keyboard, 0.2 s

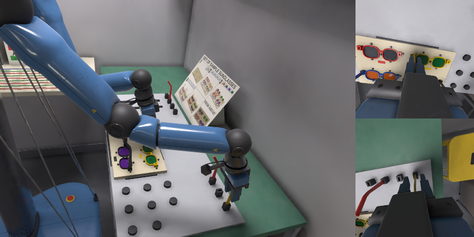R 258 611 529, 20 98 6, 30 0 -95, 30. L -37 593 818, 21 98 5, 29 -1 -96, 7. Base. Camera 1503, 7 54 84, 99 -13 0

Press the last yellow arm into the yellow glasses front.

R> x30 L> a1 f4 x7
